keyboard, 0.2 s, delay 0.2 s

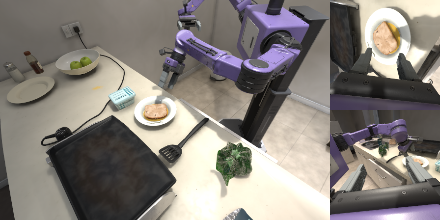R 117 354 984, 8 7 -99, -99 -6 -8, 94. L -27 485 646, -43 81 -39, 60 58 55, 60. Camera 622, -5 71 70, 100 7 0

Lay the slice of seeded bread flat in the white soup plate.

L> d1 w1
